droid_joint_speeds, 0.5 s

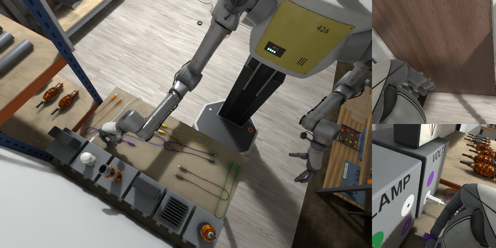R joints 21 13 8 70 -26 -67 94, 670 -508 829, 39 3 -92, 8 -100 0, 0, tips 18 40 122, 19 62 123, 7 49 67, -11 47 60. L joints -32 26 -20 134 -16 -66 67, 332 326 848, 12 -17 -98, -82 -58 0, 104, tips 9 10 133, 25 -112 135, 7 -113 135, -11 -113 131. Torso joints 840. Base. Camera 763 -117 1720, -38 -12 -92, -48 88 8

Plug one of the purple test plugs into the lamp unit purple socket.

[0.08, -0.02, 0.02, -0.12, -0.09, -0.06, 0.14, 1.00, 0.000, 0.000, 0.000, 0.000, 0.000, 0.000, 0.000, 0.000, 0.000, 0.000, 0.000, 0.000, 0.00, 0.00, 0.00, 0.00, 0.00, 0.00, 0.00, 0.00, 0.000, 0.000, 0.000, 0.000, 0.000, 0.000, 0.000, 0.000, 0.000, 0.000, 0.000, 0.000, 0.000, 0.000, 0.000, 0.000]
